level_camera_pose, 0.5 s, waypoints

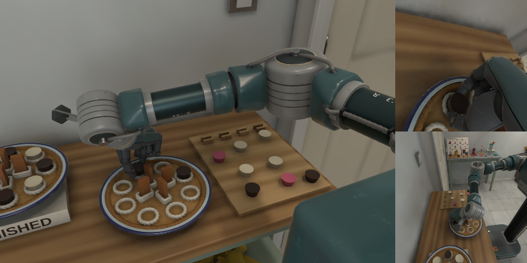R -129 477 572, 2 100 3, 36 -4 93, 15, tips 15 25 124, 15 66 125, 7 45 63, -10 43 56, -22 42 51. Base. Camera 528, 0 56 83, 100 0 0
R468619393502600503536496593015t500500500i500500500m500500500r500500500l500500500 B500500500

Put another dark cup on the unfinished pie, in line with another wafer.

R468619393502600503536496593024t500494500i500507500m500499504r500498503l500499502
